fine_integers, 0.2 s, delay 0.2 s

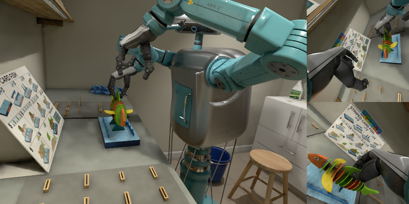R 453 -6 180, 10 -3 -99, 99 -4 10, 11, tips 15 33 125, 23 60 126, 7 60 125. L 451 266 316, 0 -1 -100, -77 64 0, 44, tips 15 -6 121, 15 -87 122, 6 -44 74. Base. Camera 567 816 399, -31 -91 -28, -95 30 9
45296,-585,18031,22049,21085,844,1137,1461,3322,12452,2344,5964,12595,677,5954,12546,45112,26645,31601,13315,-28442,80,4424,1491,-624,12067,1535,-8738,12209,633,-4359,7408,0,0,0

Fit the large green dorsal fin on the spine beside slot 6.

45237,-501,18302,22049,21083,848,1220,1471,3338,12449,2428,6042,12503,676,6022,12547,45095,26641,31627,13315,-28444,70,4437,1482,-660,12075,1539,-8732,12214,636,-4363,7341,0,0,0
